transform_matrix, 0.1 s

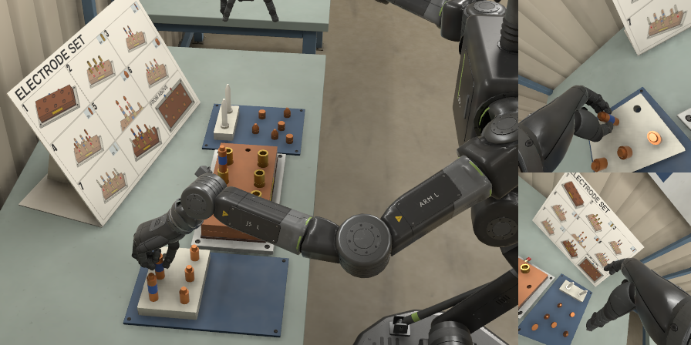R 550 -289 321, 0 0 -100, 100 0 0, 96, tips 15 -12 123, 24 105 124, 6 106 125, -10 40 66, -22 39 59. L 673 291 65, 0 0 -100, -100 0 0, 12, tips 15 -32 124, 24 -60 125, 6 -59 125, -10 -40 64, -21 -39 58. Base. Camera 359 1396 1192, 8 -78 -62, -99 -10 0
right matrix: 0.000 1.000 -0.003 0.550 1.000 0.000 0.001 -0.289 0.001 -0.003 -1.000 0.321; gripper: 0.096; thumb: 0.015 -0.012 0.123; index: 0.024 0.105 0.124; middle: 0.006 0.106 0.125; ring: -0.010 0.040 0.066; little: -0.022 0.039 0.059
left matrix: -0.002 -1.000 0.001 0.673 -1.000 0.002 -0.001 0.291 0.001 -0.001 -1.000 0.065; gripper: 0.012; thumb: 0.015 -0.032 0.124; index: 0.024 -0.060 0.125; middle: 0.006 -0.059 0.125; ring: -0.010 -0.040 0.064; little: -0.021 -0.039 0.058
base: 0.000 0.000 0.000

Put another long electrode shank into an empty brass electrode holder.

right matrix: 0.000 1.000 -0.003 0.550 1.000 0.000 0.002 -0.289 0.002 -0.003 -1.000 0.321; index: 0.024 0.106 0.124; middle: 0.005 0.106 0.125; ring: -0.010 0.040 0.067; little: -0.021 0.039 0.060
left matrix: -0.002 -1.000 0.001 0.673 -1.000 0.002 -0.001 0.291 0.001 -0.001 -1.000 0.068; gripper: 0.000; thumb: 0.016 -0.043 0.121; index: 0.023 -0.054 0.123; middle: 0.006 -0.055 0.123; ring: -0.010 -0.040 0.062; little: -0.020 -0.040 0.056
